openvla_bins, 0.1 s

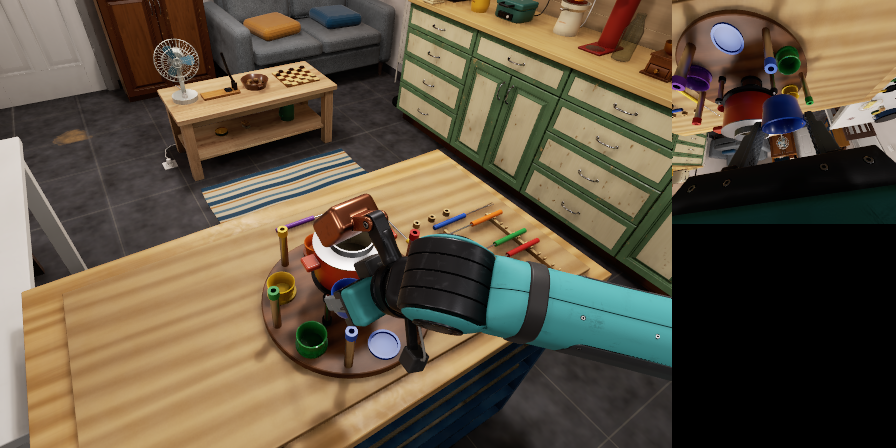R 22 102 605, -39 19 90, -83 36 -43, 57. Camera 726, 3 -73 -68

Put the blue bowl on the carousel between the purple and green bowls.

137 133 139 128 128 128 109
